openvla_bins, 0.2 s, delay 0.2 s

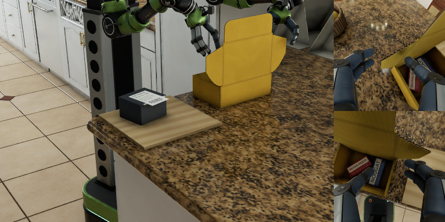R 154 -219 1794, 44 90 3, -60 32 -74, 60, tips 0 -40 146, 12 38 147, -12 38 146. L 423 -265 1895, 0 86 -51, -100 -3 -5, 60, tips 0 39 145, 12 -38 147, -12 -38 147. Base. Camera 1651, -2 -92 -40

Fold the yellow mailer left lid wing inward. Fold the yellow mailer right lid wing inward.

132 133 113 120 122 106 121 128 128 128 128 128 128 128 128 128 123 129 124 129 128 128 122 128 128 128 128 128 128 128 128 128 128 128 128
